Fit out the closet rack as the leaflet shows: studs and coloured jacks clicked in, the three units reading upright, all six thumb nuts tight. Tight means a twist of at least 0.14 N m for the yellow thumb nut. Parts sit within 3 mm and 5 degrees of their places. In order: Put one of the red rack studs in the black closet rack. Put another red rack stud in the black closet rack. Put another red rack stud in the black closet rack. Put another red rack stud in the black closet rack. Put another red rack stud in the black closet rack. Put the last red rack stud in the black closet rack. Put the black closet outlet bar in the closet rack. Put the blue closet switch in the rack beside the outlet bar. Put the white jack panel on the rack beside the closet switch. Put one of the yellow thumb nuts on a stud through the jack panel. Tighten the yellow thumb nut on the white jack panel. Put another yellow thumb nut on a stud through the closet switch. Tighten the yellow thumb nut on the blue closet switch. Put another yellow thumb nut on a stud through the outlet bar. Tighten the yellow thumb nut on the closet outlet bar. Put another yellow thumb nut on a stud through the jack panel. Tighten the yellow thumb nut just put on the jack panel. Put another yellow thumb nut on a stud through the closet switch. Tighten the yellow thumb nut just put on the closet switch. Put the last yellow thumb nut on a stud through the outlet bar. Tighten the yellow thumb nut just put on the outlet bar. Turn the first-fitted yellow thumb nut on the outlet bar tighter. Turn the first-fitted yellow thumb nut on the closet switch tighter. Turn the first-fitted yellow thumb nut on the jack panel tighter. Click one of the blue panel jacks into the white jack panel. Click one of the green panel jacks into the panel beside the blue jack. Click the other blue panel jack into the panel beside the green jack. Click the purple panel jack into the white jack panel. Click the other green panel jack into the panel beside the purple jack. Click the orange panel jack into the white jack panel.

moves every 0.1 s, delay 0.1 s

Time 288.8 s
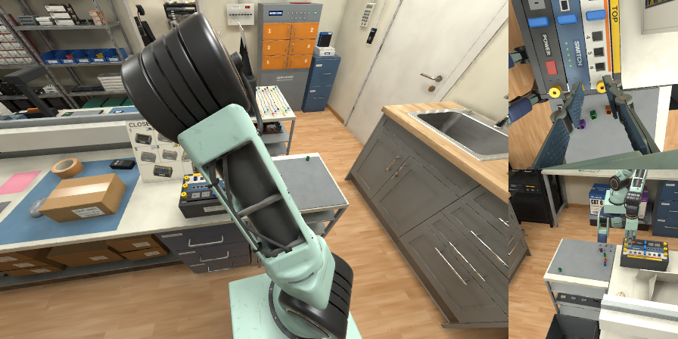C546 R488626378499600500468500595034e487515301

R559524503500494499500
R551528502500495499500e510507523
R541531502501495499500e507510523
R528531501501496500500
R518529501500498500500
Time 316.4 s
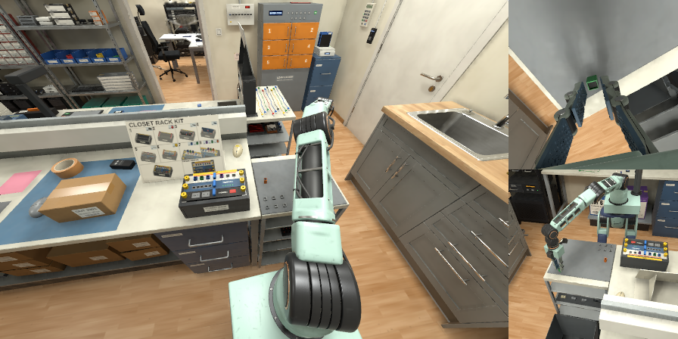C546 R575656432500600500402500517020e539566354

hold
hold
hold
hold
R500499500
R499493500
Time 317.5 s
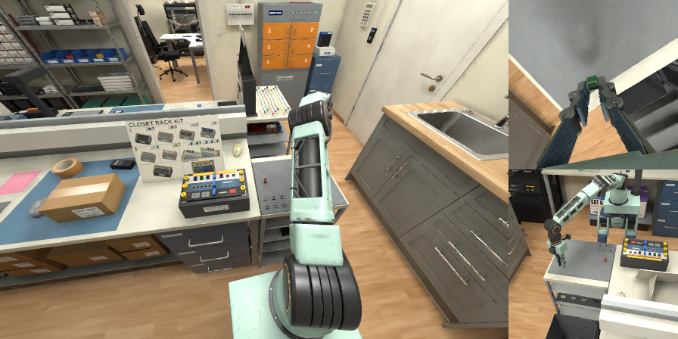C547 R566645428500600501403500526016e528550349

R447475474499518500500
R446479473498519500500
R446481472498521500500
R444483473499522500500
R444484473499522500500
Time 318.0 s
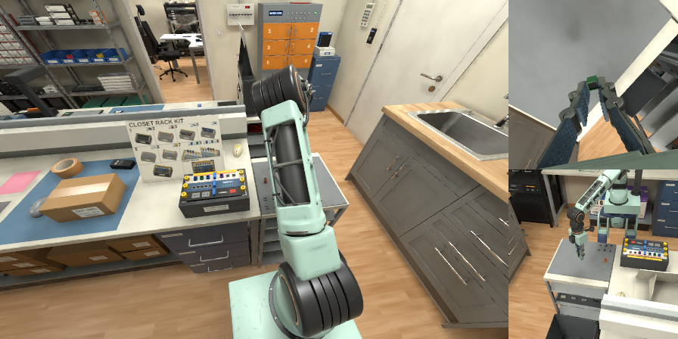C547 R537632413501600500419500559016e505531333

R444486472499522500500e465484470
R444488473499522500500e466487469
R442489472499522500500e470488469
R443491472499521501500e473490469
R444493472499521501500
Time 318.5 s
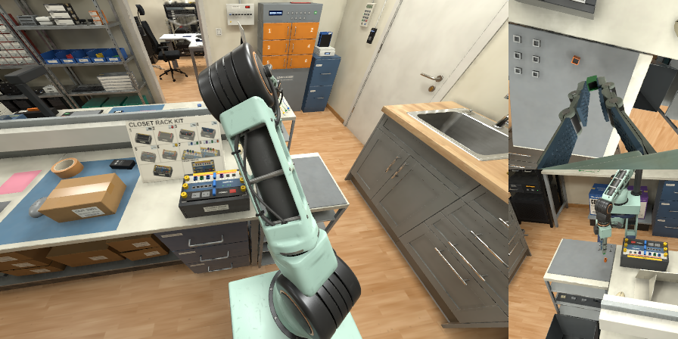C546 R507625398501600500450501586016e488523316

R444496473499519500500
R445499473499517500500
R450503475499515500500
R459506480500512500500
R469512485500508501500
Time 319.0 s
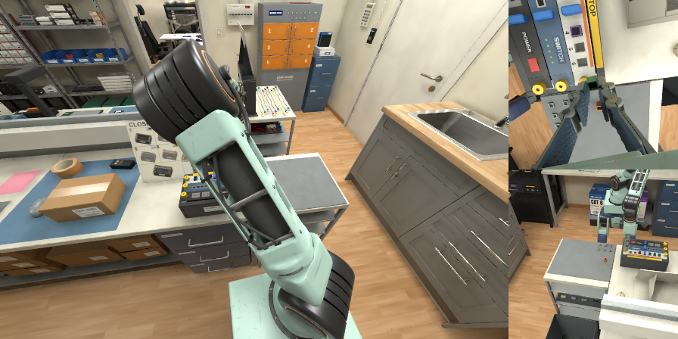C546 R478625384501600499480501598016e477522302

R479515490500505501500
R490513495499503501500
R497510498
R500505500500500500500
hold
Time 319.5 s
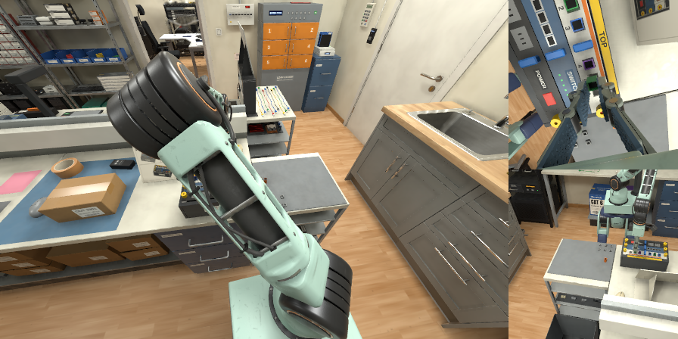C547 R470631380500600499487502599016e474524301

hold
hold
R500501500
R500502500501500500500
R500504500
R500505500
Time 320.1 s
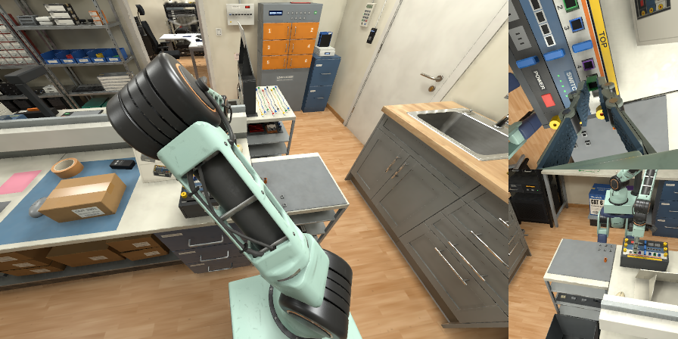C546 R470632380501600500487501599016e474524301

R500507500
R500509500
R500510500e494506502
R500511500
R500511500
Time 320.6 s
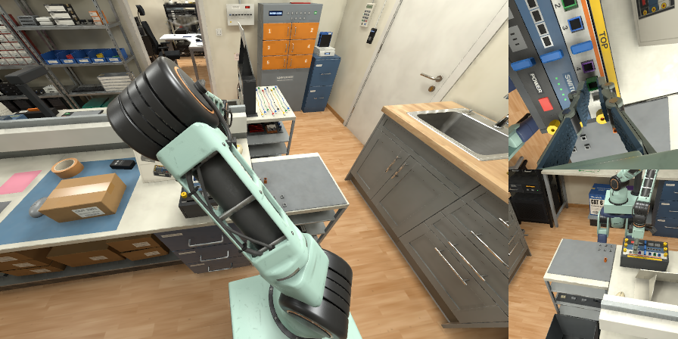C546 R470635380500600500487500599016e472526302

R500512500
R500513500
R500510500
R500508500
R500504500
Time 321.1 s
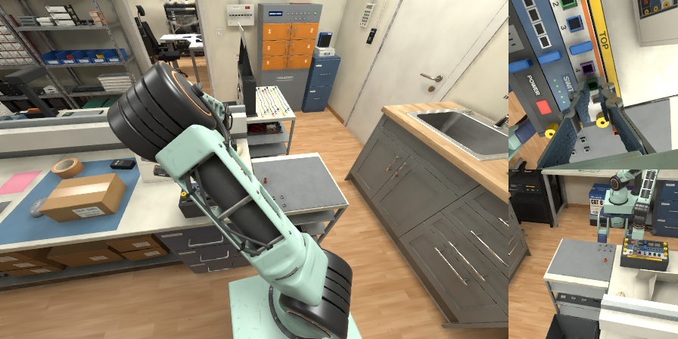C546 R470637380500600500487500599016e472526303

R500501500
R500499500
hold
hold
R500499500500500500510
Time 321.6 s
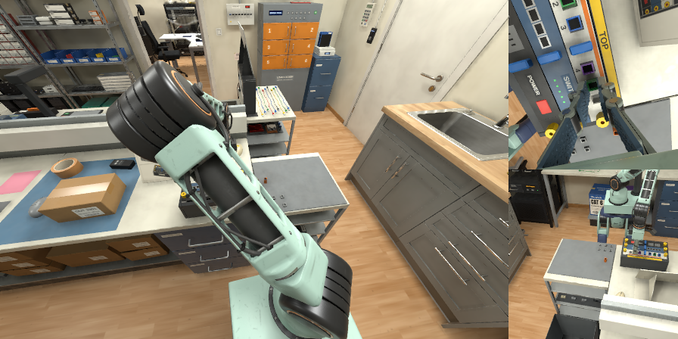C547 R470636380501600500487500599016e472526302

hold
hold
hold
R500497500
R500492500
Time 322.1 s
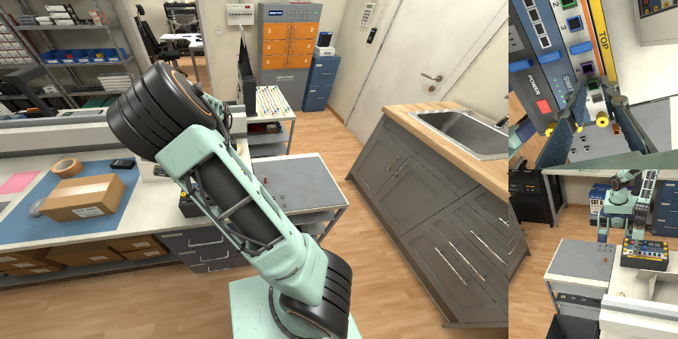C546 R470636380501600500487500599026e472526302

R506487502500501500508
R517483504
R531484507500503500500
R545490510500504500500
R553499512499505500500
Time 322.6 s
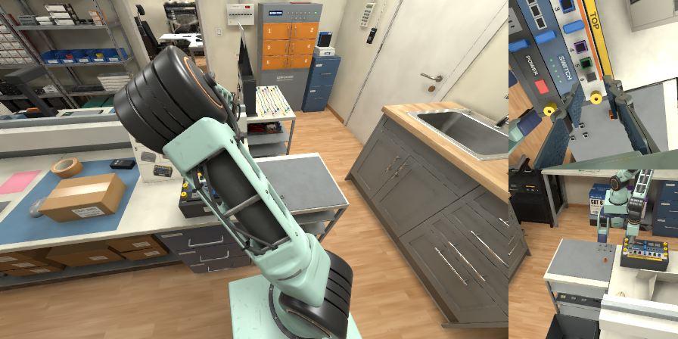C546 R483628383501600500491500600034e478522303

R555507512499507501500e513502521
R552515512500507500500
R546522510501506500500
R538528508501505500500
R528530506500504500500
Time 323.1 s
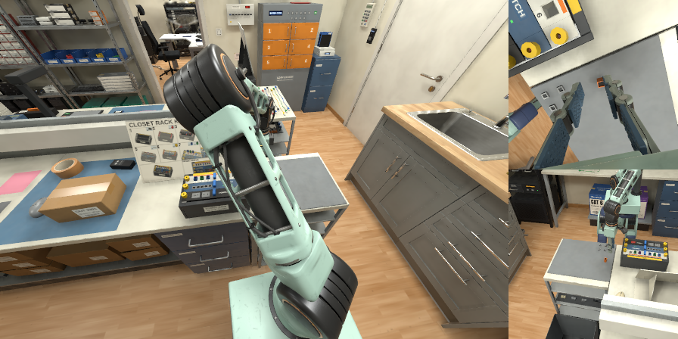C546 R509638389499600500502500600034e485525316

R517529504500503499500
R509525503501502499500
R503519501
R501512500500501500500
R500506500
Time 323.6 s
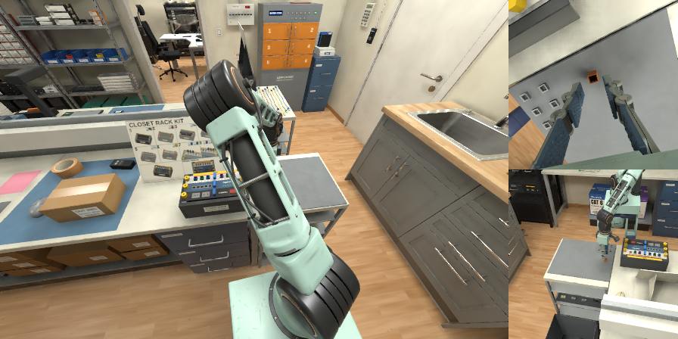C546 R514650390500600499506501600034e485531323

R500502500
hold
hold
R500506500501499500492
R500511500501498500500
R500513500
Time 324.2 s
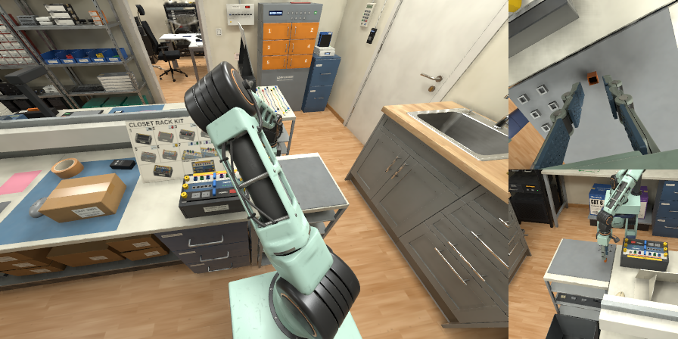C546 R514652390500600500505500600029e485532324

R499511500
R499508500
R500505500
hold
R500501500
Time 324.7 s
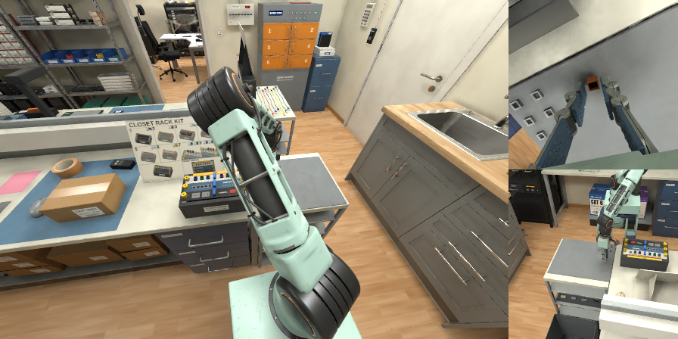C546 R514657390500600500505500600026e485533326

R500500500500499500474
hold
hold
hold
hold
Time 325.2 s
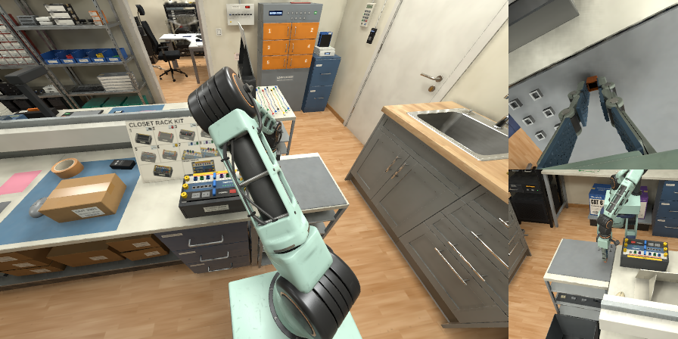C546 R514657390500600500504500600016e485533326

hold
R500499500
R500494500
R499487500
R497474499
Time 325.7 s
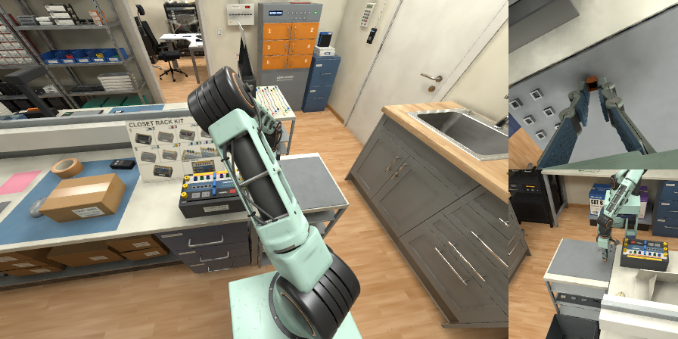C547 R514655390500600500504500600016e486532324

R493463498500498500500e497485480
R485455496500496499500
R475453494499495499500
R466456492499495500500
R459465489499495500500
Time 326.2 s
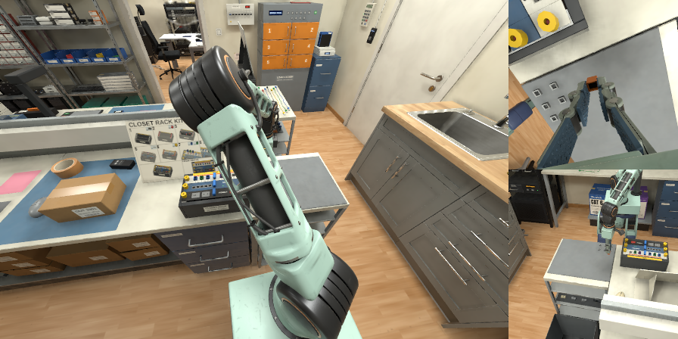C546 R505633388500600501498499600016e484522310

R454475489499494500500
R452484489500494500500
R458497490500496500500
R465506491500497500500
R476514494e487507497
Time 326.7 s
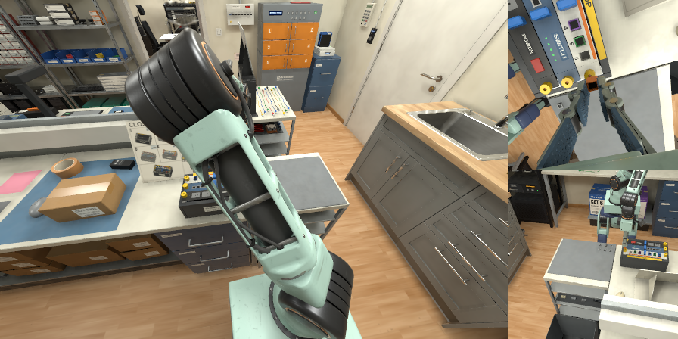C546 R482624382501600501489499599016e479520301

R486517497499499501500
R494514498
R498509500
hold
R500502500
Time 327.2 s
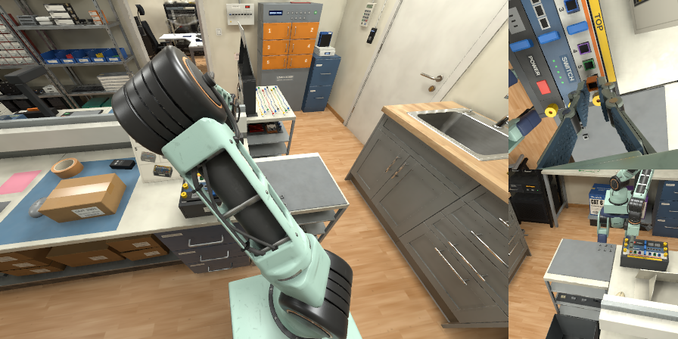C546 R477631381500600500487500599016e476523302

hold
R500500500
hold
R501501500501499500500
R501503500501498500500
R500504500
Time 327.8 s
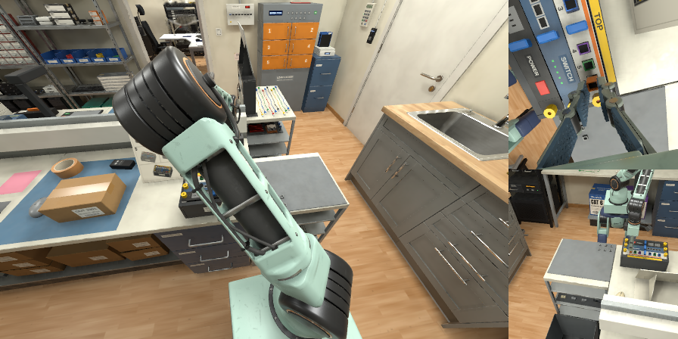C546 R477631381500600501486499599016e476522301

R500506500
R500507500
R500508500
R500509500
R500510500
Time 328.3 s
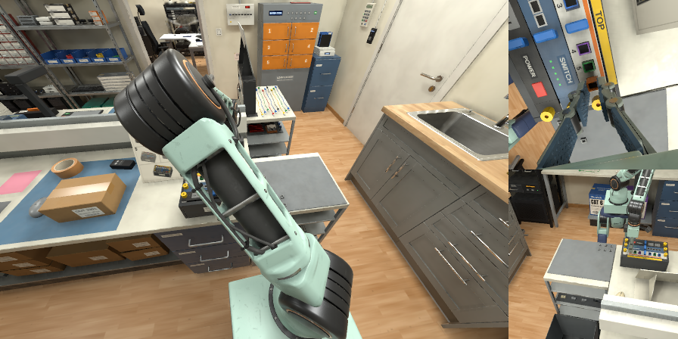C546 R477634381500600501486499599016e475524303

R500511500
R500512500
R500512500
R500510500
R500506500
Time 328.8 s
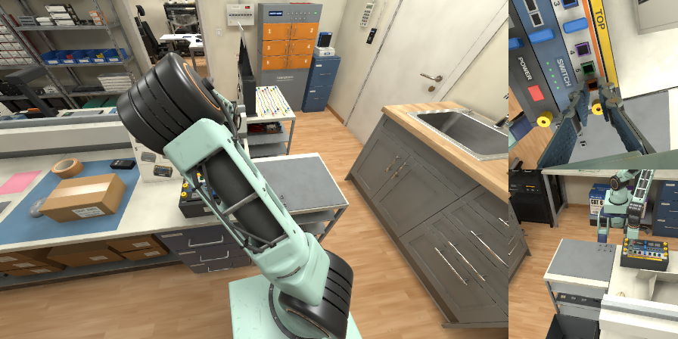C546 R477637381500600501486499599016e475524304

R500503500
R500500500
R500498500
R500497500
hold
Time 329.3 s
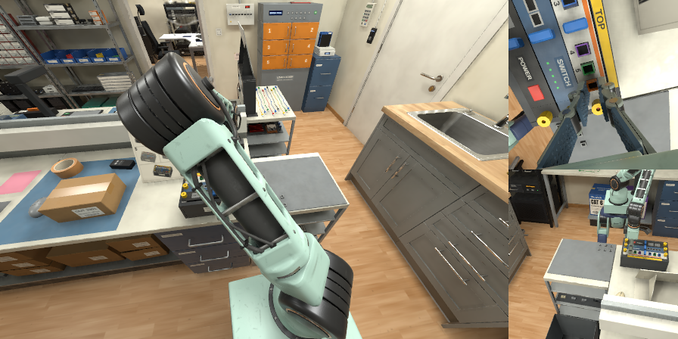C547 R477637381500600500486500599016e475524303

hold
R500500500
hold
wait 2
R500500499500500500510
hold
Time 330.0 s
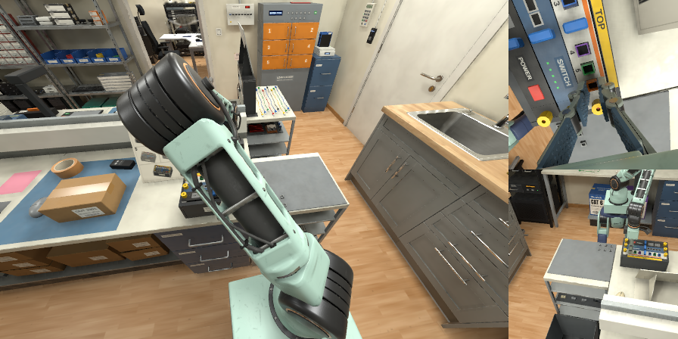C546 R477637381500600500486500599017e475524303

hold
hold
R500497501
R500490501
R500480501500500500540
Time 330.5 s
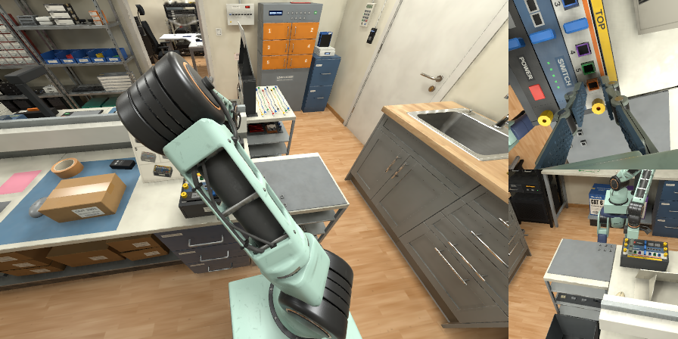C547 R477635381500600501486499599026e475523303

R500466500500500500540
R501456500500500500540
R500454500499500500533
R500459500
R500466500
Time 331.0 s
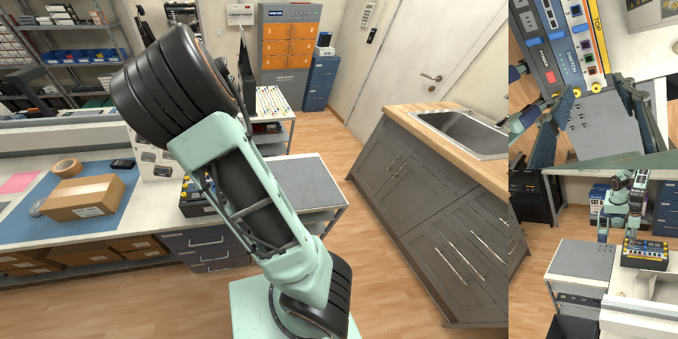C547 R477613381500600500486500599070e481517297

R501476500500500500500
R500488500
R500497500
hold
hold
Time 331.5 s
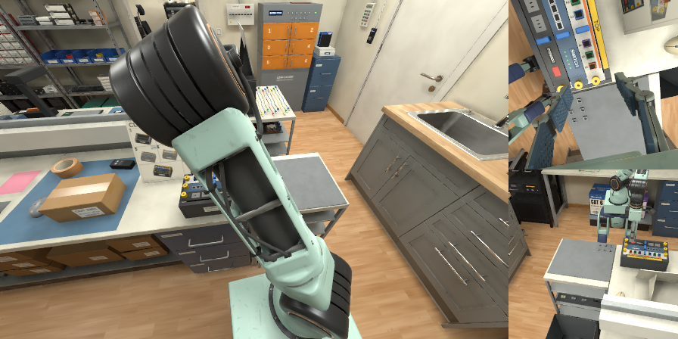C546 R477607381500600500486500599070e483515296

R500500500
hold
hold
hold
hold
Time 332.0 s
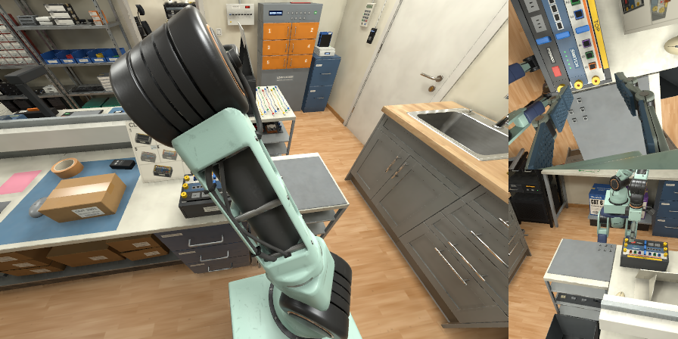C546 R477607381500600500486500599070e483515296

hold
hold
hold
hold
hold
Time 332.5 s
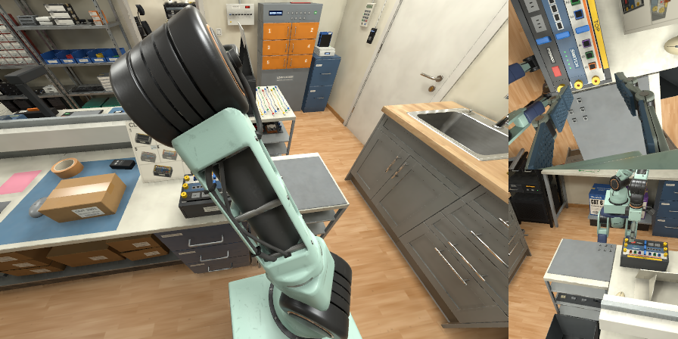C546 R477607381500600500486500599070e483515296

done
